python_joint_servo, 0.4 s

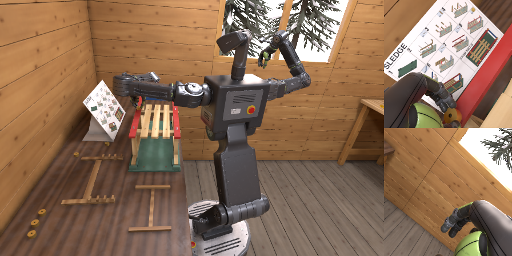R joints 84 77 -28 114 84 -115 38, 360 -403 479, 0 0 -100, 98 -18 0, 34, tips 15 22 125, 24 71 126, 6 72 126, -10 40 66, -22 39 60. L joints 111 74 -118 119 54 -85 100, 443 404 221, 0 0 -100, -63 -78 0, 18, tips 17 -31 124, 24 -63 125, 7 -65 125, -10 -41 59, -21 -40 53. Torso joints 457. Base. Camera -917 616 831, 80 -35 -48, -36 -93 7
right.servo_j([1.462, 1.340, -0.488, 1.987, 1.465, -2.006, 0.661])
right.gripper.move(0.034)
right.move_thumb(0.015, 0.022, 0.125)
right.move_index(0.024, 0.071, 0.126)
right.move_middle(0.006, 0.072, 0.126)
right.move_ring(-0.010, 0.040, 0.066)
right.move_little(-0.022, 0.039, 0.060)
left.servo_j([1.935, 1.290, -2.054, 2.082, 0.945, -1.490, 1.739])
left.gripper.move(0.018)
left.move_thumb(0.017, -0.031, 0.124)
left.move_index(0.024, -0.063, 0.125)
left.move_middle(0.007, -0.065, 0.125)
left.move_ring(-0.010, -0.041, 0.059)
left.move_little(-0.021, -0.040, 0.053)
torso.move(0.457)
base.move(0.000, 0.000, 0.000)

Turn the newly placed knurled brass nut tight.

right.servo_j([1.462, 1.337, -0.489, 1.986, 1.462, -2.006, 0.660])
right.gripper.move(0.035)
right.move_index(0.024, 0.072, 0.126)
right.move_middle(0.006, 0.071, 0.126)
right.move_little(-0.021, 0.039, 0.059)
left.servo_j([1.928, 1.540, -2.005, 2.056, 1.107, -0.986, 0.756])
left.gripper.move(0.003)
left.move_thumb(0.015, -0.043, 0.121)
left.move_index(0.023, -0.059, 0.124)
left.move_middle(0.006, -0.057, 0.123)
left.move_ring(-0.010, -0.042, 0.057)
left.move_little(-0.021, -0.041, 0.052)
